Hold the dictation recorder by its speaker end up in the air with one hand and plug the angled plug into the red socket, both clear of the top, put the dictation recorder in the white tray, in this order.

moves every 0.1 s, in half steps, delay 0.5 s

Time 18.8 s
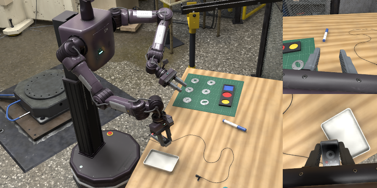C536 R509800559519597483426503433037e433768617 L539781645576535446441504420042e520723754

R509524495
R506510499498500499500
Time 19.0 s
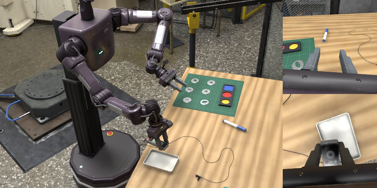C536 R507800556521597485436502423037e432767614 L539781645576535446441504420042e520723754

R500500503
hold
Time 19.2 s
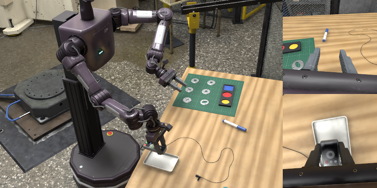C536 R505804551522597489452501412037e431765610 L539781645576535446441504420042e520723754

hold
hold
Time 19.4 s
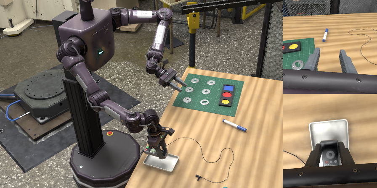C536 R506808549522597490456501410037e429763607 L539781645576535446441504420042e520723754

hold
R499496504
